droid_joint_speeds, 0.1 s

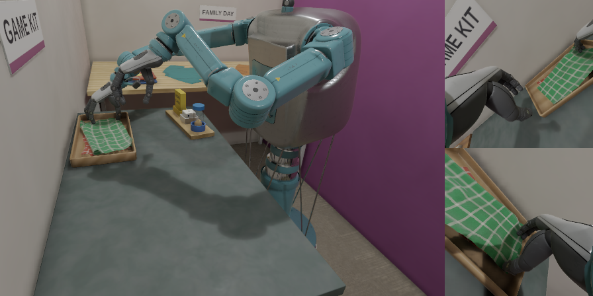R joints 87 27 -89 67 53 -50 44, 691 -171 20, 2 -2 -100, 99 14 2, 70, tips 15 4 124, 21 89 125, 4 89 125. L joints 77 21 -53 102 31 -99 55, 597 95 177, 9 1 -100, -100 -2 -9, 45, tips 15 -16 124, 21 -77 126, 4 -77 125. Torso joints 238. Base. Camera 637 860 425, -33 -82 -46, -94 34 7

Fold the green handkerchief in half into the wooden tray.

[0.00, -0.04, 0.00, 0.05, -0.15, -0.19, 0.31, 0.26, 0.000, 0.000, 0.000, 0.000, 0.000, 0.000, 0.000, 0.000, 0.000, 0.00, 0.00, 0.00, 0.00, 0.00, 0.00, 0.00, 0.52, 0.000, 0.000, 0.000, 0.000, 0.000, 0.000, 0.000, 0.000, 0.000, 0.000, 0.000, 0.000, 0.00]
